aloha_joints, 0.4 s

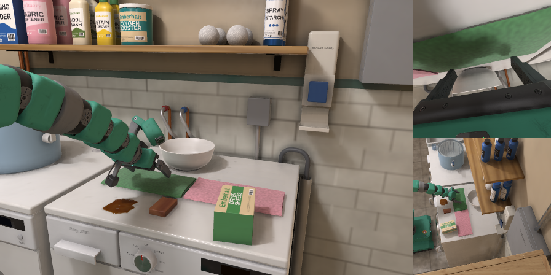R joints 5 3 5 27 -8 5 -4, 643 -68 39, 75 0 -66, 1 100 0, 110. Torso joints 18. Camera -92 -495 374, 91 31 -27, 33 -95 2
[0.092, 0.045, 0.093, 0.471, -0.141, 0.092, -0.074, 1.00, 0.018]

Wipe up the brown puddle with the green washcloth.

[0.093, 0.045, 0.094, 0.471, -0.141, 0.092, -0.075, 1.00, 0.011]
